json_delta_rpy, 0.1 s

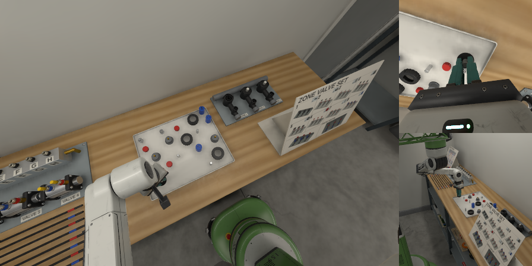R 587 295 69, 0 0 -100, -39 92 0, 13. Base. Head -28 68. Camera 492 168 630, 33 -18 -93, -47 -88 0

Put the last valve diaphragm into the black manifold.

{"arm": {"position": {"x": 6.3, "y": -13.5, "z": 11.5}, "grip": 0.00}}
